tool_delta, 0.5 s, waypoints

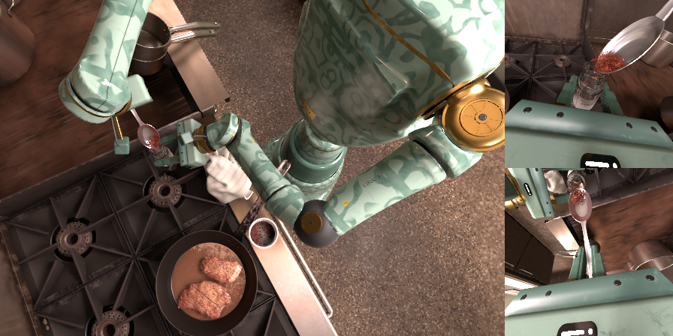R -256 599 296, -16 92 36, -91 0 -41, 10. L -235 765 238, -91 38 -14, -15 0 99, 42. Camera 1907, 1 97 25, 100 -1 0

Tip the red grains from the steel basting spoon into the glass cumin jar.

R505499495499494500490 L500500500500500500488
